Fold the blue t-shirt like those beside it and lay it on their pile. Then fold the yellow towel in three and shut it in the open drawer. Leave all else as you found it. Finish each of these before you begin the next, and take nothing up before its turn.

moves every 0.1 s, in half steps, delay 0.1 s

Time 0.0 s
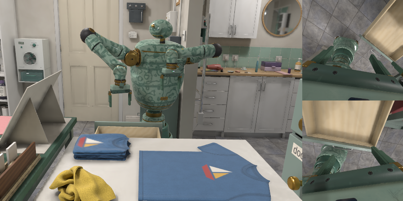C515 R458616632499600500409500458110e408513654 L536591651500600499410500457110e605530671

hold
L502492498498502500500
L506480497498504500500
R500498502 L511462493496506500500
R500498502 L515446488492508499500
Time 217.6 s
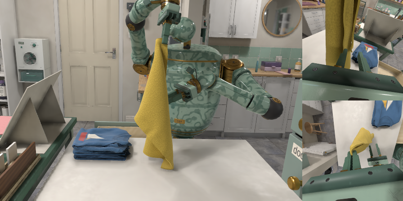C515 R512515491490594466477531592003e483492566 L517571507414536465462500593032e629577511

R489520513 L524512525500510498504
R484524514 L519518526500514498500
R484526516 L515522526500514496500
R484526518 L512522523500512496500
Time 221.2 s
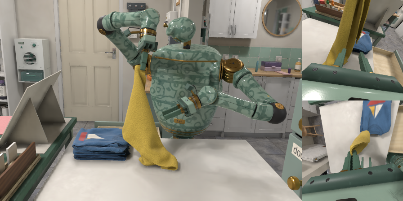C515 R493542512490594466477531592003e447498580 L518591519410541486485501599039e638584517

hold
hold
hold
hold
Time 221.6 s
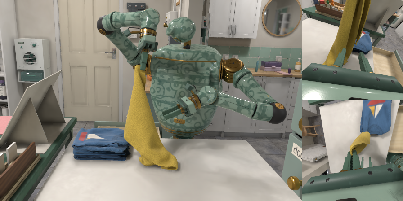C515 R493542512490594466477531592003e447498580 L518591519410541486485501599039e638584517

hold
hold
L498502504
L495506506
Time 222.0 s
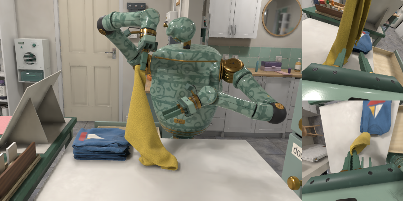C515 R493542512490594466477531592003e447498580 L518591519410541486485501599039e638584517

L491510509
L489514511
L486516515
L484518516500500500503
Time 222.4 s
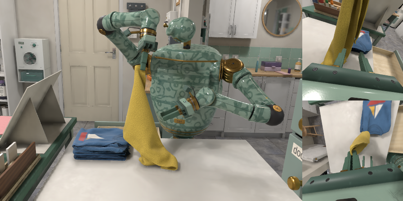C515 R493542512490594466477531592003e447498580 L516594521410541486485501599039e636586518

L484518516
L484520514
L484520516
L484520518
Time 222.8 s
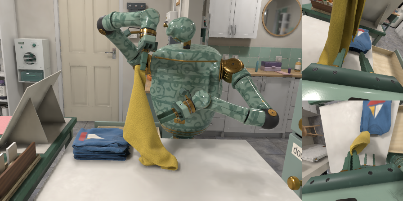C515 R493542512490594466477531592003e447498580 L513598524410541486485501599042e632591520

L484520518
L484518516500500500503
L484518516
L484518514
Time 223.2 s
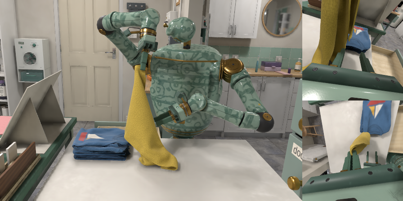C515 R493542512490594466477531592003e447498580 L509603528410541486485500599045e627597522

L480520514
L479518510
L477514506e478508502
L476514502
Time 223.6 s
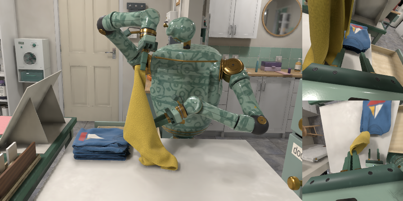C515 R493542512490594466477531592003e447498580 L505606530410541486485501599045e624600524

L474512499
L472512499
L472512499
L474512499
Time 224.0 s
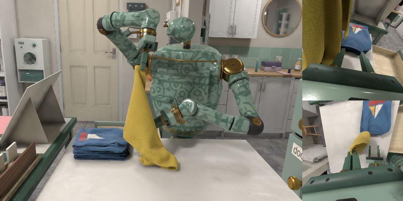C515 R493542512490594466477531592003e447498580 L499609530410541486485501599045e619602524

L476512498
L477512494
L486508484
L496502476
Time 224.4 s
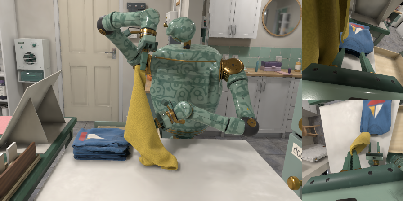C515 R493542512490594466477531592003e447498580 L494612528410541487485500599045e614603524

L505498470
L505498470
L505498474
L504498476
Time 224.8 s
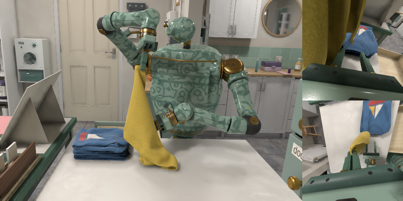C515 R493542512490594466477531592003e447498580 L494612522410541486485501599045e615600522

L504500482
L501500488
hold
hold
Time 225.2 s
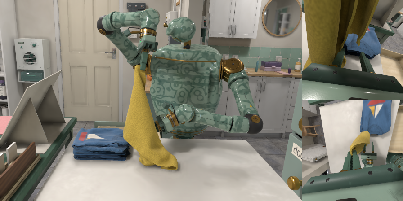C515 R493542511490594466477531592003e447498580 L495612519410541486485501599045e616598520

hold
hold
hold
hold
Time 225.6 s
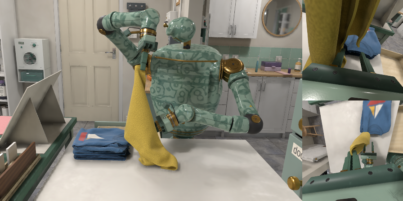C515 R493542512490594466477531592003e447498580 L495612519410541486485501599045e616598520

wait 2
L500496500
L498492500
L496486500
L492484501
L490480501
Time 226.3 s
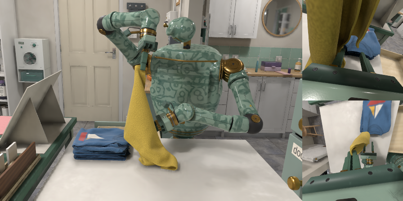C515 R493542512490594466477531592003e447498580 L494611519410541486485500599045e615597520

L490478499
L490476499
L490478501
L492480501
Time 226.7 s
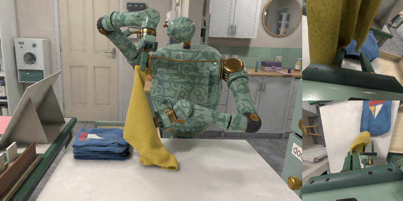C515 R493542511490594466477531592003e447498580 L492606519410541486485501599045e612595518

L492482501
L494484499
L496490500
L498494500
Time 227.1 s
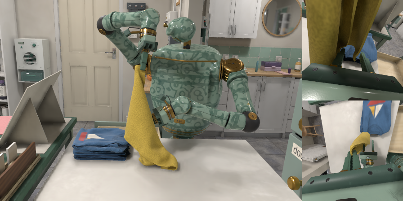C515 R493542512490594466477531592003e447498580 L490602519410541486485500599045e610594517

hold
hold
hold
hold
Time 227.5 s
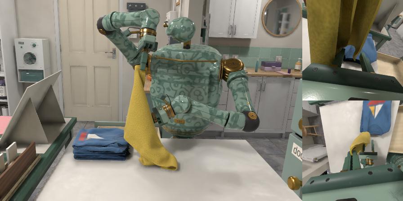C515 R493542512490594466477531592003e447498580 L490602518410541486485500599045e610594517

hold
hold
hold
hold
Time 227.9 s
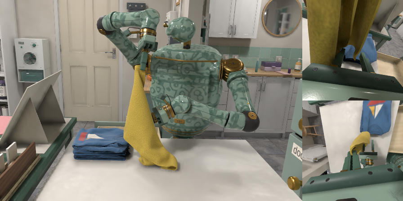C515 R493542512490594466477531592003e447498580 L490602518410541486485500599045e610594517

hold
hold
hold
hold
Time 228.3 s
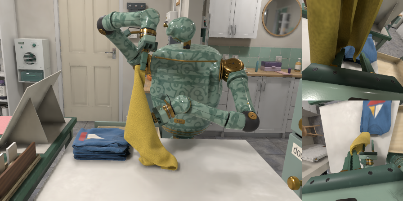C515 R493542512490594466477531592003e447498580 L490602518410541486485500599045e610594517

hold
hold
L499498506500500500477
L499498512500500500460
L499500510500500500475
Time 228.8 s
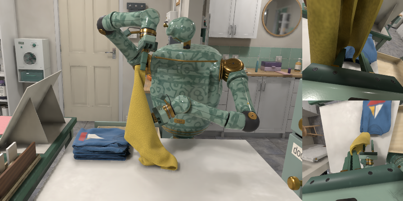C515 R493542511490594466477531592003e447498580 L490602519410541486485500599025e610594517

hold
hold
hold
hold
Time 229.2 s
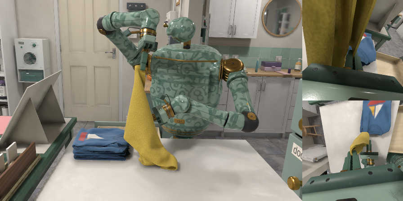C515 R493542511490594466477531592003e447498580 L490602520410541486485500599003e609595517

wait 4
R502498502 L506494499
R502496500 L513492495498500498500
R504492498 L521486492496502496500e518474482
R506490499 L529482489497502494500
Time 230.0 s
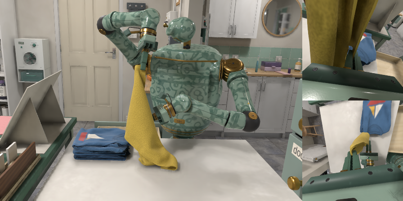C515 R493542511490594466477531592003e447498580 L492601519410542486485501599003e610594517

R506488499 L536480486497502492500
R506488499 L538478484497502492500
R506488497 L538476482497502492500
R506488497 L538476482495502489500
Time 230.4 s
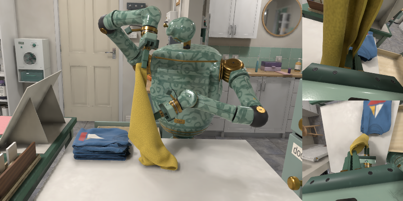C515 R495540511490594466477531592003e449497580 L499597516412546486487504599003e616587512

R506486497 L540476482495502489500
R506486497 L540474482495502491500
R508486497 L538474482497502492500
R508488497 L536472484497502492500
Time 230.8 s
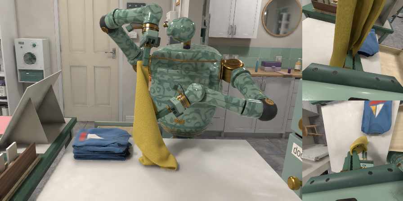C515 R496537510490594467477531592003e451495579 L508591512416552486488508599003e625576509

R506486497 L534468483495502491500
R504486496 L534468483495502489500
R506488499 L534468483495502489500
R506488497 L536468484497502492500
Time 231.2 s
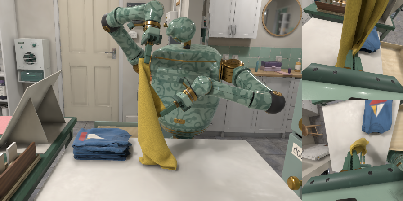C515 R497534509490594466477531592003e453494578 L515585508419557485490512599003e629569508

R506488497 L536468484497502492500
R506486497 L534468483495504491500
R506486497 L532466483495504491500
R506486497 L530464485495502489500
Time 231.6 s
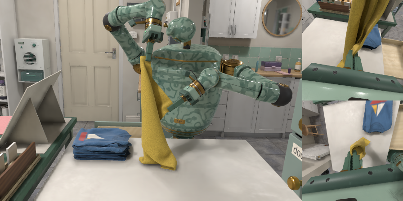C515 R498532508490594466477531592003e455493578 L522579505422561485493515599003e635561508

R508486497 L529462487497502490500
R506488499 L530462485497502490500
R506488499 L530462485495502491500
R506486497 L528462485495502491500
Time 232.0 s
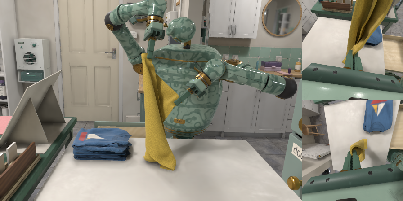C515 R500530507490594466477531592003e457492577 L528571502426566484495518598003e639553509

R508486497 L528462485495502489500
R508486497 L528462485495502489500
R506486497 L528460487495502491500
R506486497 L528460487495502491500
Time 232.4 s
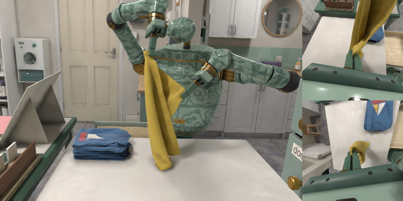C515 R501527506490594467477531592003e459491577 L534563498431570483498522598003e641547510

R506488497 L528460485495502489500
R506488497 L528460485495502489500
R506486497 L528462487497502490500
R506486497 L528462487497502492500
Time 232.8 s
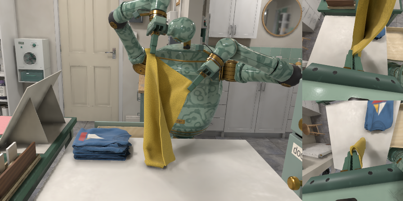C515 R502524505490594467477531592003e462490576 L540555495436574482500525597003e643541511

R506488497 L526460487495502491500
R506490499 L526458487495502489500
R502492500 L521456488493502487500
L519456490493502487500
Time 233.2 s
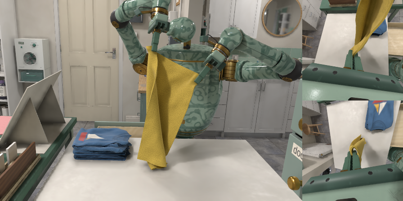C515 R504522504490594466477531592003e464490576 L546547492441578480504527596003e643535512

L517456490493504485500
L519454490493504485500
L517454490493502487500
L513452491493502487500
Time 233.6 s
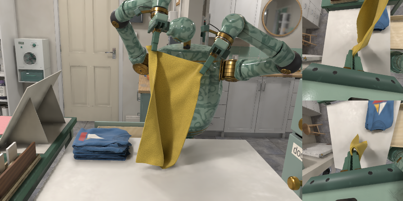C515 R503522504490594466477531592003e464490576 L550537490448583478509531595003e641528512

L511452493493502485500
L509452495493502485500
L507456495493502487500
L507462495495502491500
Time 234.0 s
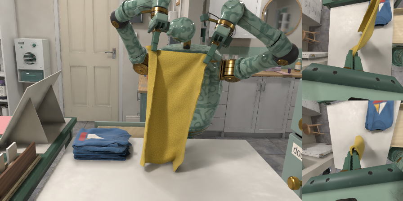C515 R503522504490594466477531592003e464490576 L552527489456586475513533593003e637520513

L504472496495502493500
L504480498497502494500
R500498502500502500500 L502488500
hold
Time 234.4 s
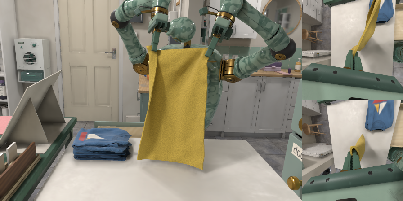C515 R504522504490594466477531592003e464490576 L553522488460588474516535592003e633514515

hold
R502500500
hold
hold
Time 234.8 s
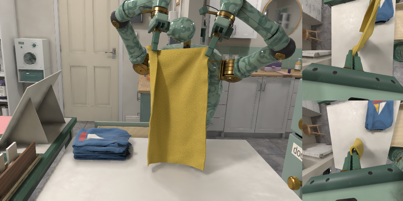C515 R504522504490594467477531592003e464489576 L553522488460588474516535592003e633514515

hold
hold
hold
hold
